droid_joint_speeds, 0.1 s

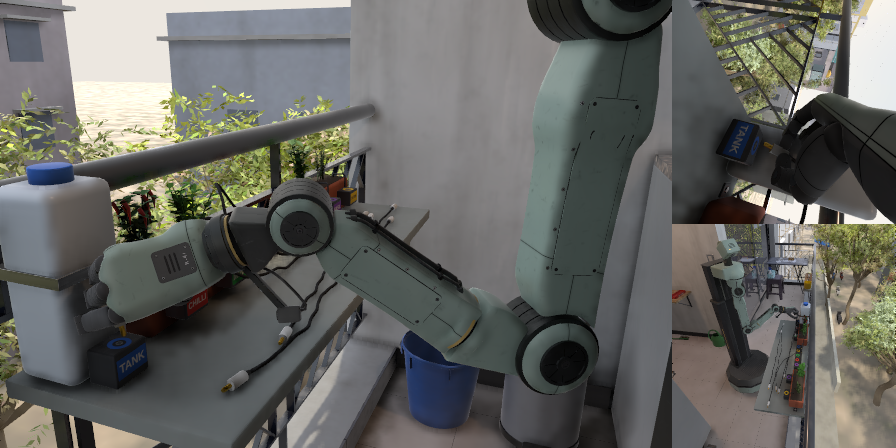R joints -52 -4 130 -7 -58 -64, 452 387 90, 87 9 -48, -8 100 4, 0, tips 23 43 129, 27 68 131, 8 54 76, -14 52 67. Torso joints 536. Base. Camera -155 613 371, 68 -68 -28, -70 -71 0

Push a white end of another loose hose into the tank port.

[0.04, -0.09, -0.05, 0.12, 0.29, -0.25, 1.00, 0.000, 0.000, 0.000, 0.000, 0.000, 0.000, 0.000, 0.000, 0.000, 0.000, 0.000, 0.000, 0.000, 0.000, 0.000, 0.00]
